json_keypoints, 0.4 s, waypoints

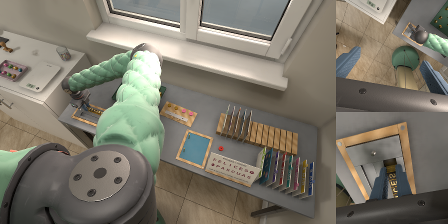R 653 227 792, 0 0 -100, 95 -31 0, 15. L 678 425 1416, 0 0 -100, 0 -100 0, 110. Base. Camera 46 -337 1783, 51 7 -85, 7 -100 -4
{"right": {"points": [653.3, 226.9, 912.4, 636.1, 232.4, 792.5, 669.4, 221.5, 792.4]}, "left": {"points": [678.1, 425.6, 1535.5, 677.9, 360.5, 1415.6, 677.8, 490.5, 1415.5]}, "base": [0.0, 0.0, 0.000]}

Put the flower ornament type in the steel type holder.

{"right": {"points": [653.0, 226.6, 917.8, 628.8, 234.4, 797.8, 676.4, 218.8, 797.7]}, "left": {"points": [678.2, 425.5, 1535.5, 678.0, 360.4, 1415.5, 678.0, 490.4, 1415.4]}}
